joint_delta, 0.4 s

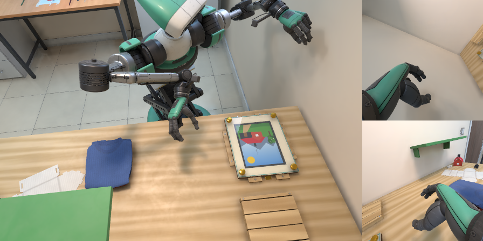R joints 156 45 -128 140 -119 104 2, 502 -218 190, 75 0 -66, 11 -99 13, 70, tips 15 5 124, 23 89 125, 7 89 125, -9 41 66, -21 39 60. L joints 149 105 -97 135 67 -51 6, 504 365 331, 72 24 -65, -68 42 -60, 43, tips 15 -18 125, 24 -76 125, 6 -76 125, -10 -41 66, -21 -39 60. Torso joints 134. Base. Camera 877 -461 922, -49 28 -82, 58 82 -6

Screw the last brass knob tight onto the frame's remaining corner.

R492514501507478507494501t500499500i500500500m500501500r500500500l500500500 L499500499500498500501501t499501500i500500500m500500500r500500500l500500500 B500500500
